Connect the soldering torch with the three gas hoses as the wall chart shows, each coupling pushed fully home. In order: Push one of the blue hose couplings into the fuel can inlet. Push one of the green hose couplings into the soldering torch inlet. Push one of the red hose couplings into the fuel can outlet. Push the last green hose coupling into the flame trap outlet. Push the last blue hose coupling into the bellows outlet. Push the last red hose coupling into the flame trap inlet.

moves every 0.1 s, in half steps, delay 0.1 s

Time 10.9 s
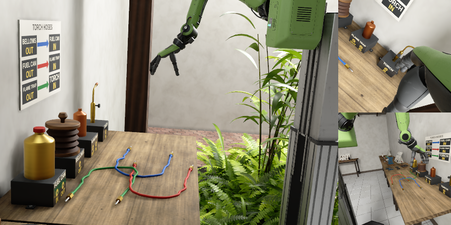C512 R498552739500600500401500486096t515488623i521606624m504606625r487607622e548439766

hold
Rm500498500
Ri498500500m500481499r500489501
Ri496500500m500456485r500458494
Ri495500500m502444462r502436467
Rm502458456r503448447
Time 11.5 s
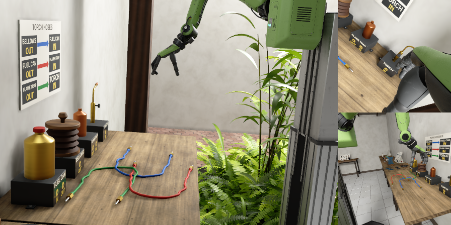C512 R498552739500600500401500486086t515488623i518605624m504574618r487579620e548439766

Ri498500500m502481468r502476456
Rr501496478
Rm500499494r500499493
Rt500501500i499499500m500500495r500500495
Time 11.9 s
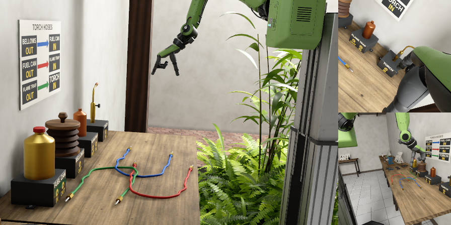C512 R498552739500600500401500486071t515488623i516605624m506543579r490540571e548439766

Rt500509501i499491501r500501496
Rt500513501i500489501
Rt500514499i500485496
Rt500512494i500487491
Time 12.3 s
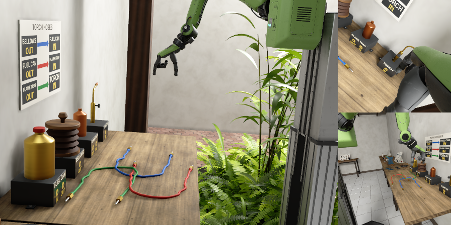C512 R498552739500600500401500486056t515498624i515595625m506544574r490540566e548439766

Rt500513486i501486483
Rt500511484i501489486
Rt501511488i501490492
Rt501509495i500497499
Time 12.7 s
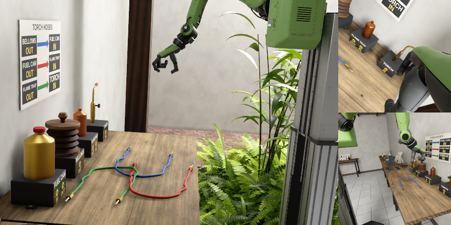C512 R498552739500600500401500486031t516514610i516577608m506544574r490540566e548439766

Rt501508497i501495498m500500499r500500499
Rt500503499i500496500m501500500r500500501
Rt500502500i500495500m500500501r500500501
Rm500500501r500500501
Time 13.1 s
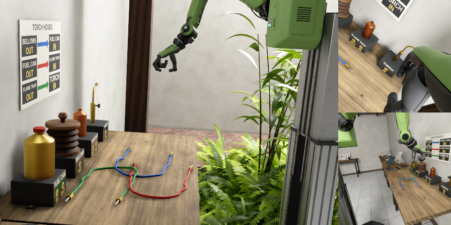C512 R498552739500600500401500486020t516522606i517571607m506544574r490540566e548439766

Rt500501500i500499500
Rt500502499i500496499m500500499r500500499
Rt501510496i502489495m500500497r500500497
Rt500501500i500499500m500500499r500500499
Rt500499501i499504501m500500501r500500501
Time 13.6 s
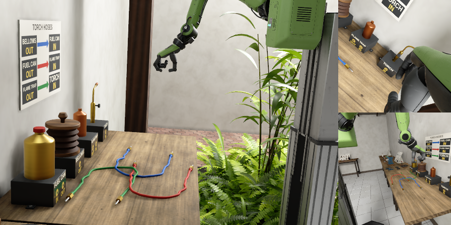C512 R498552739500600500401500486014t517526605i518565606m506543573r490540565e548439766

Rt500496502
Rr500500501
B502500503
B507500512
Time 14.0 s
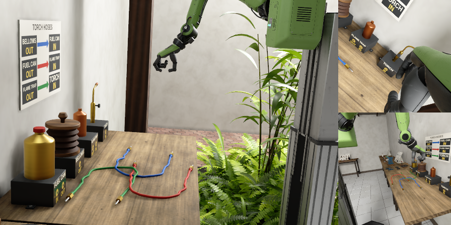C512 R498552739500600500401500486016t517525606i517569607m506543574r490540566e548439766

B514500525
R493502496 B522501537
B528501548
B534502557
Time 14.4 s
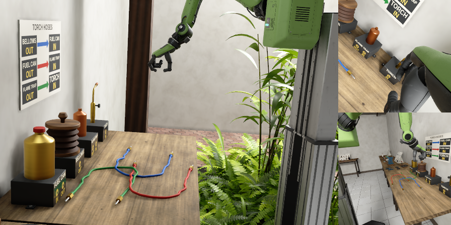C512 R490552730500600500402499480016t517525606i517569607m506543574r490540566e537439759

B539502565
R502500496 B542503570
R502498496 B545503575
B546503578
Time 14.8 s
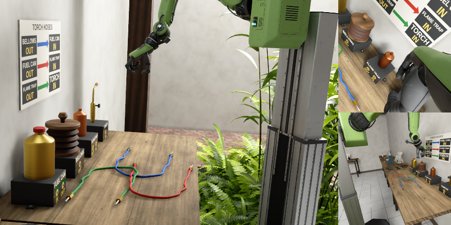C512 R466552698500600500408500462016t517525606i517569607m506543574r490540566e507439735

R499500496 B547503578
B546503577
B544503573
B540503568
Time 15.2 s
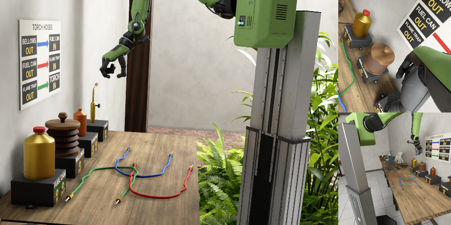C512 R446552653500600500419500441016t517525606i517569607m506543574r490540566e478439699

B536502560
B531502551
B525501541
R503498506 B518501529
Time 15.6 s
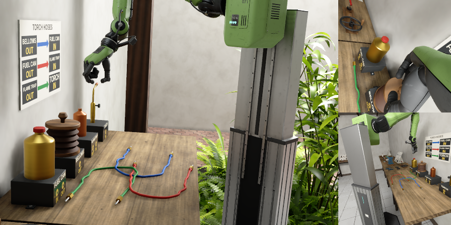C512 R439552615500600500431500427016t517525606i517569607m506543574r490540566e462439667

B511501517
hold
R501496507
hold
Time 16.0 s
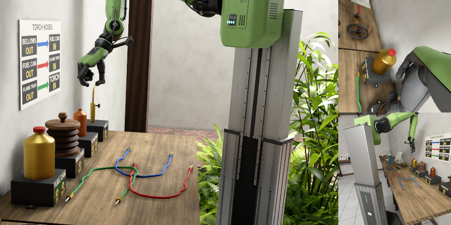C512 R438552603500600500436500423016t517525606i517569607m506543574r490540566e457439656

hold
hold
hold
R501500499
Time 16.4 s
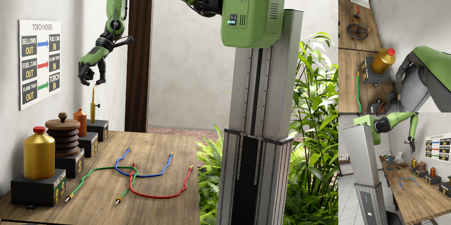C512 R438552604500600500436500424016t517525606i517569607m506543574r490540566e457439657

hold
hold
hold
hold
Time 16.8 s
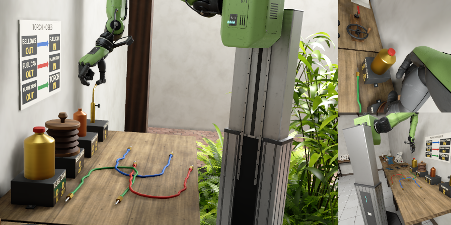C512 R438552604500600500436500424016t517525606i517569607m506543574r490540566e457439657

R499508499e500508500
R500518500e500518500
R500528500e500530500
R500538500e500538497
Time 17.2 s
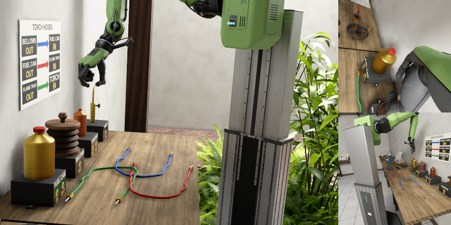C512 R438554604500600500436500424016t517525606i517569607m506543574r490540566e457441657

R500548500e500544492
R501556499e500548486
R501554499e500548489
R501550499e500546494
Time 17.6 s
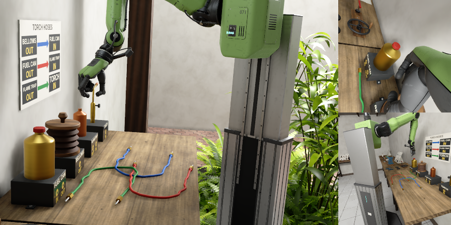C512 R438564604500600501435501424016t517525606i517569607m506543574r490540566e457450656

R500546500e500544497
R500548500e500546497
R500548500e500546497
R500548500e500546500
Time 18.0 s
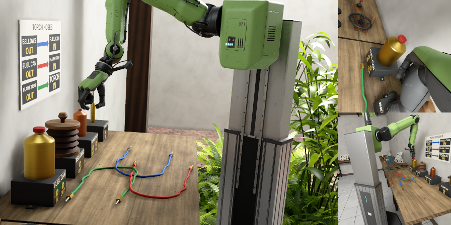C512 R438574604500600501435501424016t517525606i517569607m506543574r490540566e457460655

R499546499e500544500
R501546499e500544497
R501546499e500544500
R500546500e500544500
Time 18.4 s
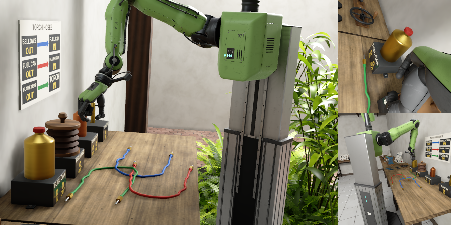C512 R438584604500600501435501424016t517525606i517569607m506543574r490540566e457470655

R500546500e500546500
R500548500e500546497
R500548500e500546497
R500546500e500544497
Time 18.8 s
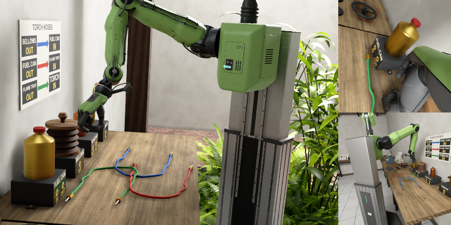C512 R438594604500600501435501424016t517525606i517569607m506543574r490540566e457480655

R501540499e501542504
R501532499e501538513
R500520500e500526508
R500508500e500510503
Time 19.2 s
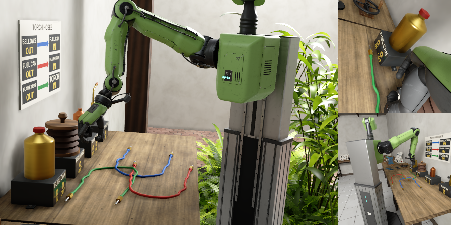C512 R438603604500600500436500424016t517525606i517569607m506543574r490540566e457490656

R500500500
hold
hold
hold
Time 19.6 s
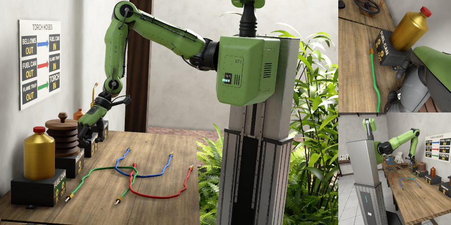C512 R438604604500600500436500423016t517525606i517569607m506543574r490540566e457491657

R508504517496506501500
R516506537490514501500
R523508553486522502500
R527510563486526505500
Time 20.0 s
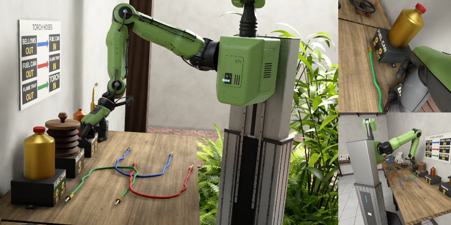C512 R441605610499600494429495430016t517525606i517569607m506543574r490540566e456495668

R529512569487530504500
R529514569489534505500
R529514569491536505500
R528514570496536504500
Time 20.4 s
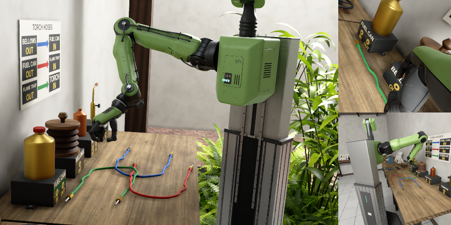C512 R446607623493599487416487447016t517525606i517569607m506543574r490540566e456506687

R527516571500536506500
R525516573503536506500
R521518574507534504500
R518520574510534504500e563588572
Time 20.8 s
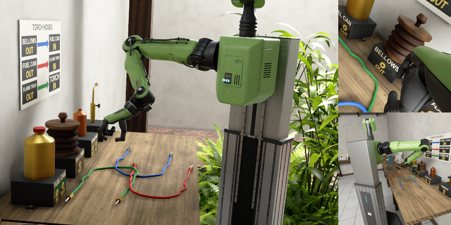C512 R451610638486598489406484472016t517525606i517569607m506543574r490540566e465524709

R517520573514534503500e562580560
R515520574517534503500
R517522575520532500500
R519522575523530498500
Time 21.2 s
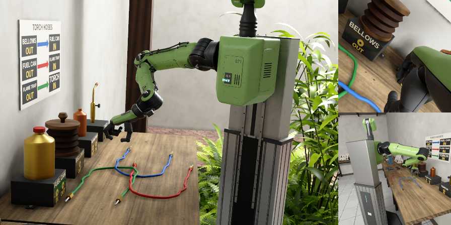C512 R454614654483598504402483494016t517525606i517569607m506543574r490540566e477540721

R524520577526526498500
R528518576528524495500
R532516572530520494500
R537512567531518492500
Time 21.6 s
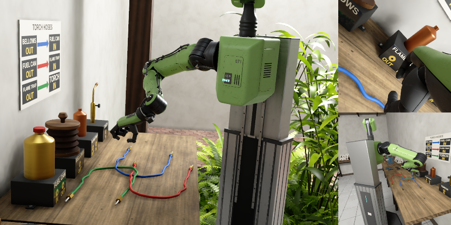C512 R460619671488596525402485510016t517525606i517569607m506543574r490540566e486549726

R538508566534512490500
R540506562534506487500
R537504553530500485500
R532504542524496485500
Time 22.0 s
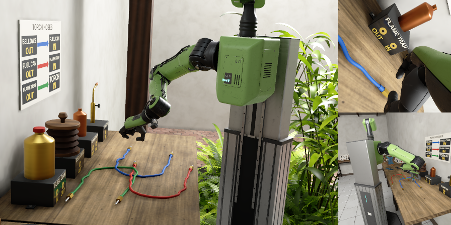C512 R469620686499588547401491514016t517525606i517569607m506543574r490540566e494554729

R522508529519494485500
R514510517513494488500
R505508509
hold
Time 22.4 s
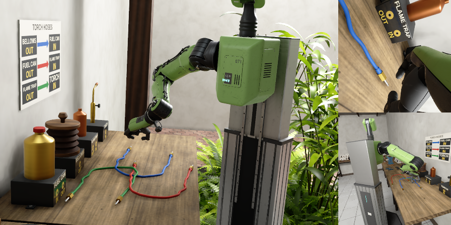C512 R473622692505581558400499509016t517525606i517569607m506543574r490540566e497555731

R500500500
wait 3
R486510500
R469522499
R460534499
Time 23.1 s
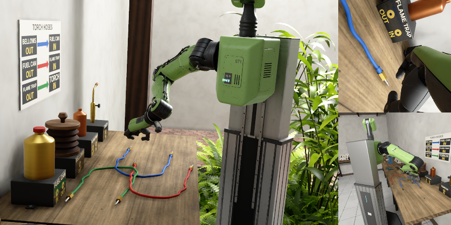C512 R472623692505581558400499509016t517525606i517569607m506543574r490540566e497555731

R459542500496500498500
R466546499493500498500
R477544499492500497500
R489534500494500497500
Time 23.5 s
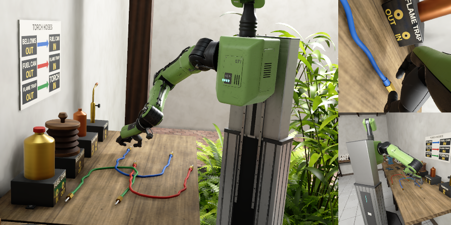C512 R464631692506583556400500510016t517525606i517569607m506543574r490540566e499560729

R494524500497500497500
hold
R500506500497500500500i500500501
hold
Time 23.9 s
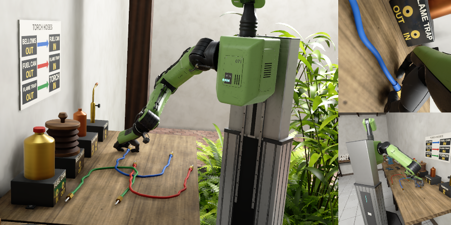C512 R463636692508584554401502510016t517525606i517570607m506543574r490540566e501563729

hold
R500506500i500499502
R501508499
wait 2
R500506500t501504500i500496502
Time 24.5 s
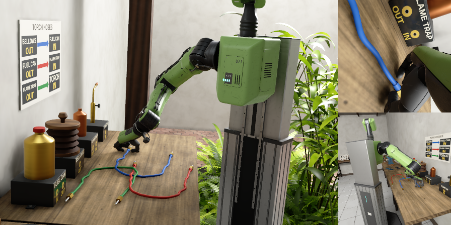C512 R463636692507584553401502511016t517525606i517570607m506543574r490540566e501563729

R500504500t501505500
Ri501496501
R503504500i500495500
Ri501495500
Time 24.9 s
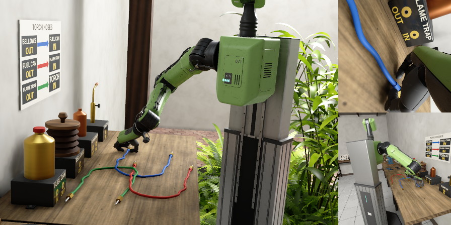C512 R462636692507584553401502510011t518529606i517568607m506543574r490540566e501563729

Rt500501500
Rt500501500i501496501
Rt500502500i500496501
Rt500502500i500496501
Rt500503500i500496501
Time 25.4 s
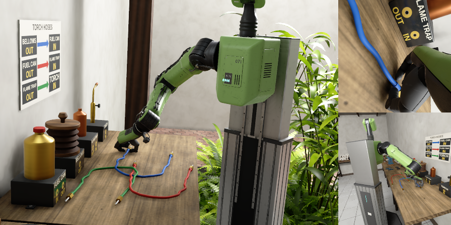C512 R462636692507584553401502510007t518532606i518564607m506543574r490540566e501563729

Ri500496500
Rt500502500i500496500
R501498501504496496500t500502500i500496501
R500488500509490495500t500497500i500496501
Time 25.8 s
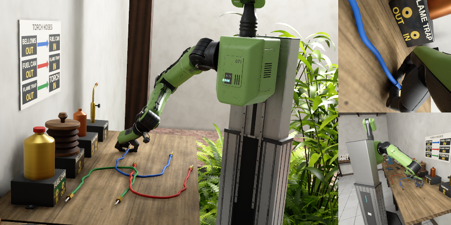C512 R463636692507584554400503509003t517534606i518561607m506543574r490540566e501563729

R497476494511484495500i500496500
R495468486514480492500i501495500
R491460470514474492500i501495500
R486456453512470492500i500495500
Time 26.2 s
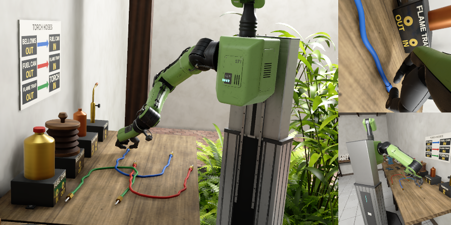C512 R462631690504579562400507497003t517531606i519556608m506543574r490540566e499562729

R480458433506466492500t500501500i500499499
R479464417500466492500t501507498i501495497m500500499r500500498
R478468408493466493500t500503500i500497500m500501500r500500499
R477474403490468496500t500504501m500500501r500500501
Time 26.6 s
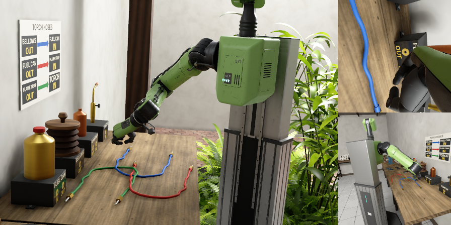C512 R457622675493577563404513473000t518535605i519552606m506543574r490540565e497567724

R476478402486470497500t500503501m500500501r500500501
R477480400484470498500t500504500
R478482399484470498500t500505500
R480484400483472500500t500505500
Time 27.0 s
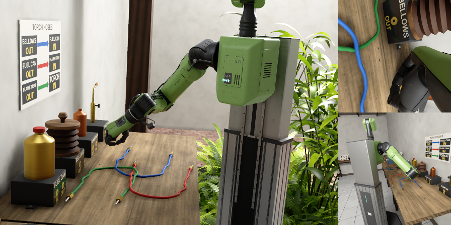C512 R451618653482583552413512451000t518538606i519551608m506543574r490540566e498580713

R481486399484474501500t500505500
R483486401484474501500t500502498i500497498m500500499r500500499
R484486399486474502500i501496498m500500497r500500497
R484486399486474502500t501502498
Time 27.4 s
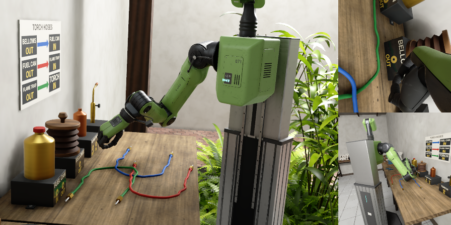C512 R447615631473588538425505434000t517540607i519552608m506543574r490540566e500592697

R486488398489474503500m500500497r500500497
R490488396489474503500i500498498m500500497r500501498
R493488397489474503500m500500497r500501498
R493488397490474504500t500502499
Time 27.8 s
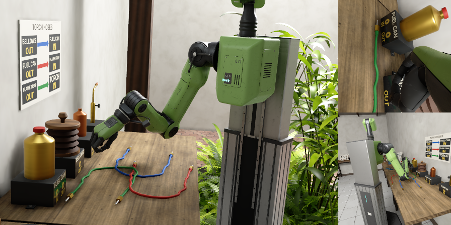C512 R443612609465591525439498421000t518540606i519551608m507544570r490541562e503600677

R495490397493474504500r500500499
R497492395494474503500
R500492395496472504500
R503494395497472506500i500499499
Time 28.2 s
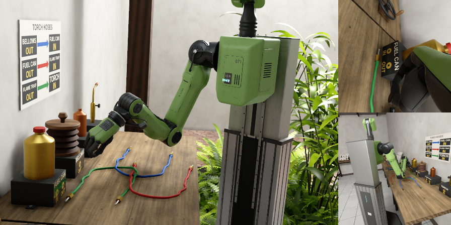C512 R442610586460590513455493411000t517540606i519551608m507543569r490541561e506603657

R504496394500472506500t500501499
R504496394503470506500
R504500397505468509500
R501506405510468510500
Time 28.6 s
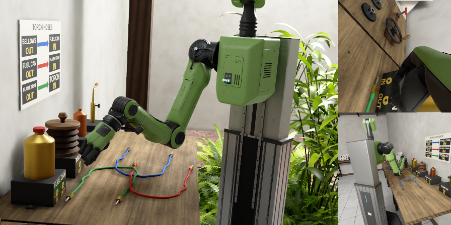C512 R442609563454588505476493403000t517539606i519551608m507543569r490541561e508600638

R495510428512472510500i501498499
R487514452514478509500
R485514476513486507500
R486512491510492504500
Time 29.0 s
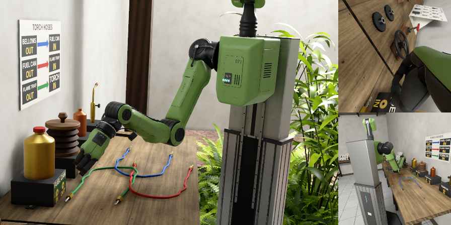C512 R439611549447585504495502400000t517539606i520551608m506543569r490541561e506594625

R493506498506496503500
R497502500
hold
hold
R504502524499508496500
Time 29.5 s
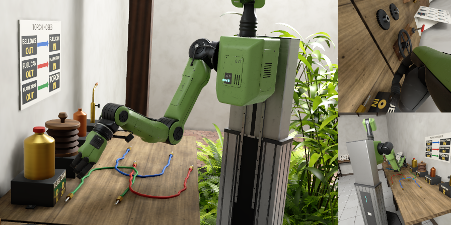C512 R438612549445583506498505400000t517539606i520551608m506543569r490541561e505592624

R509502550497516491500t500498500i499503500m500500501r500500501
R515502574496522490500t500490502i498512501m500500504r500499503
R519502590496528487500t500486500i498517500m500500505r500499505
R520502600496530487500t500487501i498515500m500500502
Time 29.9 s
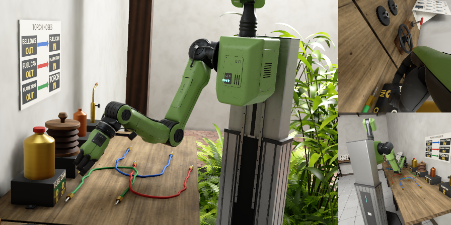C512 R440613558450586509488504401000t517537606i519555608m506543570r490541562e506596630

R523502605497532489500m500500502
R524502607500532489500t500498500i499502500
R523502608500532489500
R523502608502532490500
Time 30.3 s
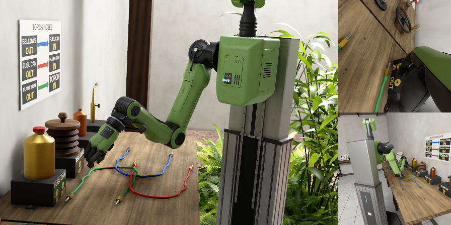C512 R445613580461590517466503406017t517524607i517569608m506543573r490540566e508602646

R524504610503532492500
R523504608504532493500
R523504608506532494500
R523504608507532496500
